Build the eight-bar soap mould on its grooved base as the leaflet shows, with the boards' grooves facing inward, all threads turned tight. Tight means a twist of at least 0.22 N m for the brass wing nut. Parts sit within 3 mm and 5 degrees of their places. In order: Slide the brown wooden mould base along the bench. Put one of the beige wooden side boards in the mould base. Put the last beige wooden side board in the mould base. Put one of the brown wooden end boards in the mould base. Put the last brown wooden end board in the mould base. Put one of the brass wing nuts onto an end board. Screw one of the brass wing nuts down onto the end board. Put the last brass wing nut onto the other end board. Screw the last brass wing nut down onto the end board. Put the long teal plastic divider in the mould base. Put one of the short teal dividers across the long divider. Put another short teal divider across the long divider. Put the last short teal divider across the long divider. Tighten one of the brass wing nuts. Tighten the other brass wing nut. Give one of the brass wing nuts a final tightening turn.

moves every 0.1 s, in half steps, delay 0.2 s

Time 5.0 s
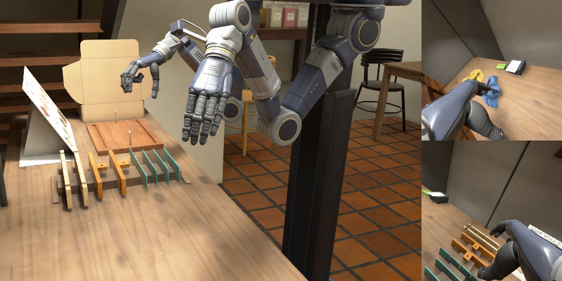C520 R446575569488591461419468450073t515502624i524588625m506592625r490540567l479539559e522595606 L494563448485599504518498598096t515512623i521394624m504394625r487393622l472396602e543576496

R467518537498558512500t500511500i500488500m500488500
R468522539496560512500t500510500i500495500m500488500
R469526540494560511500t500508500i500495500m500495500
R471530541494558511500t500503500m500496500
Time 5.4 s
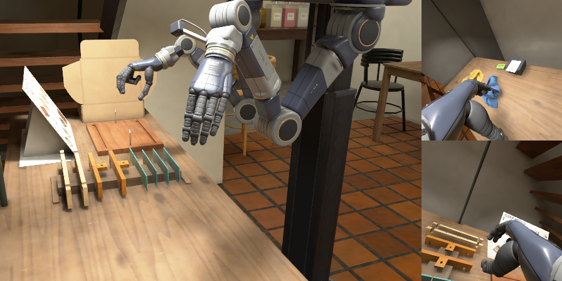C520 R437579577466589471409461488042t515518624i524572626m506576625r490540567l479539559e536595598 L494563448485599504518498598096t515512623i521394624m504394625r487393622l472396602e543576496

R476532541493558510500i500499500m500499500e531490480
R481538544489558508500t500505499i500497499m500495499r500500499l500500499
R487544550485558508500t500502500i500499500m500499500l500499500
R494550554482556508500t500505499i500497499m500498499l500500499
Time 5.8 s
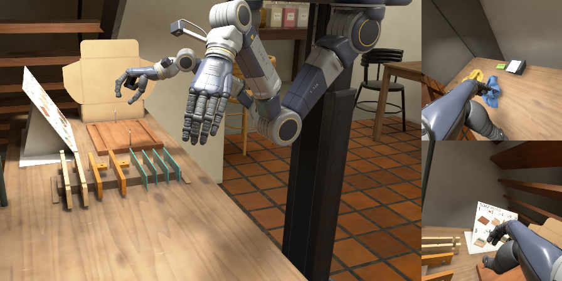C520 R430585587450585486416456530029t515524624i524568626m506569625r490540567l479539559e545593594 L494563448485599504518498598096t515512623i521394624m504394625r487393622l472396602e543576496

R501556557478554507500t500499500i500501500m500501500l500500501
R504560561476554507500
R505562559476554507500
R506556553478546507500
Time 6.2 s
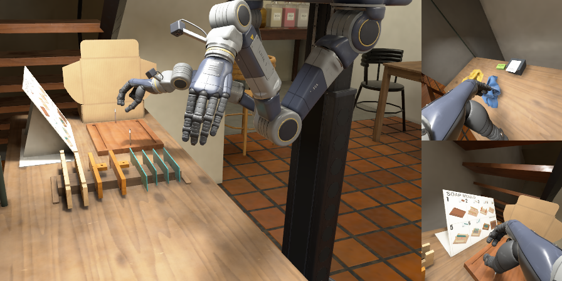C520 R428596599442582497439459567023t515528624i524566625m506567625r490540566l479539559e549591589 L494563448485599504518498598096t515512623i521394624m504394625r487393622l472396602e544576497

R505548541482536504500
R504544527490522502500
R502540513496510500500
R503524504
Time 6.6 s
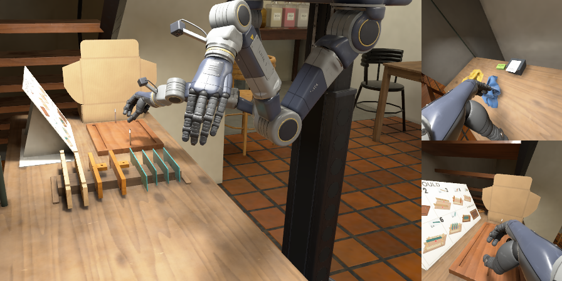C520 R429608610439579504467470590026t515526624i524567625m506567625r490540566l479539560e547592588 L494563448485599504518498598096t515512623i521394624m504394625r487393622l472396602e544576497

hold
hold
hold
hold
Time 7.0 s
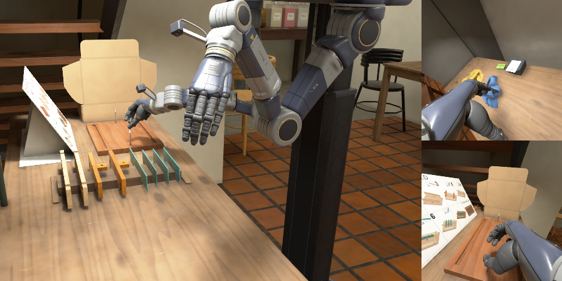C520 R429614611439579506471471591026t515526624i524567625m506567625r490540566l479539560e546592588 L494563448485599504518498598096t515512623i521394624m504394625r487393622l472396602e544576497

hold
R504498502
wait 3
R500508500499500502500t500502500m500499500
R500518500t501512497i499495499m500495498r500501499l500500498
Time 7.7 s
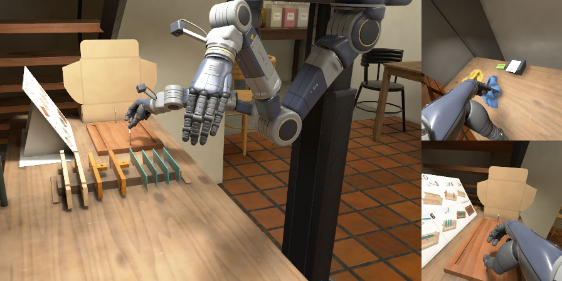C520 R429614612439579506471471591026t515526624i524567625m506567625r490540566l479539560e546592587 L494563448485599504518498598096t515512623i521394624m504394625r487393622l472396602e544576497

R500524500t500502500i500499500m500499500r500501500l501500500
R502526501t501512497i499494499m500495498r500500499l500500499e499500493
R502526501t499496502i501500501m500500502r500500501l500500501e499500493
R503524499t500504500i500498500m500498500r500499500l500500499e499500497
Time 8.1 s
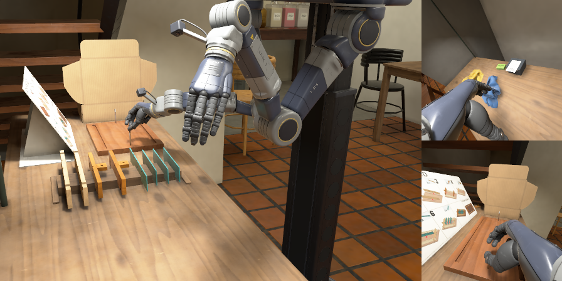C520 R429618611438579505471471592018t515532623i523565625m506565624r490541565l479539559e547591587 L494563448485599504518498598096t515512623i521394624m504394625r487393622l472396602e544576497

R502518501t499494502i501502501m500502501r500500501l500500501
R502512501
R502506501m500501501
hold
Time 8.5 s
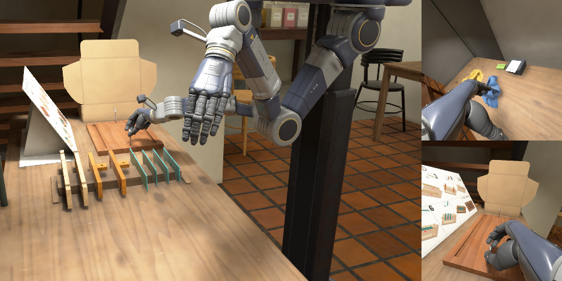C520 R429623611438579505472472592016t515533624i524564625m506564625r490540566l478539559e547591586 L494563448485599504518498598096t515512623i521394624m504394625r487393622l472396602e543576496

hold
Rt500505500i500495500m500496500
Rt500506500i500494500m500495500
Rt500506500i500494500m500494500
Rt500505500i500494500m500494500
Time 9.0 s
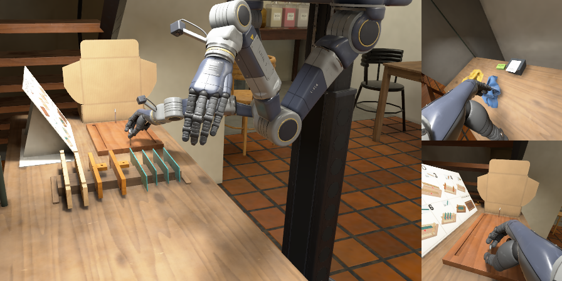C520 R429623611438579505472472592015t515532625i524562626m506562626r490540566l478539560e547591586 L494563448485599504518498598096t515512623i521394624m504394625r487393622l472396602e543576496

Rt500505500i500494500m500494500
Rt500505500i499494500m500494500
Rt500502499i499498499m500499499
Rt501506497i499497498m500498498r500500499l501500499
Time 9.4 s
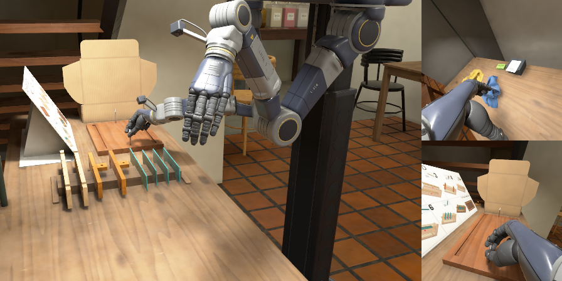C520 R429623611438579505471472592002t515538625i524554626m506555626r490540566l478539560e547591586 L494563448485599504518498598096t515512623i521394624m504394625r487393622l472396602e543576496

Rt501511496i499495497m500496497r500500497l501500497
Rt501513495i499495498m500495497
Rt501512496r500500497l501500497
Rm499495498r500500497
